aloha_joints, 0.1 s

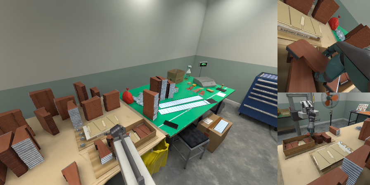R joints 19 81 5 -22 -47 35, 597 -232 127, 2 -4 -100, 71 -70 4, 59, tips 16 10 122, 23 85 123, 7 84 123, -8 28 65, -17 31 57. Torso joints 696. Base. Camera 19 107 904, 63 -62 -48, -70 -71 0
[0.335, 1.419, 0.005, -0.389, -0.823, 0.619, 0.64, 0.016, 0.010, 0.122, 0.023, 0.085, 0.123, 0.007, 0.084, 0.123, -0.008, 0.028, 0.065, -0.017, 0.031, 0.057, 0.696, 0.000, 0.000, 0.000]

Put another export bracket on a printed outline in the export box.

[0.429, 1.413, 0.003, -0.107, -0.712, 0.153, 0.48, 0.017, 0.042, 0.115, 0.023, 0.072, 0.123, 0.006, 0.063, 0.118, -0.008, 0.029, 0.064, -0.016, 0.030, 0.058, 0.696, 0.000, 0.000, 0.000]
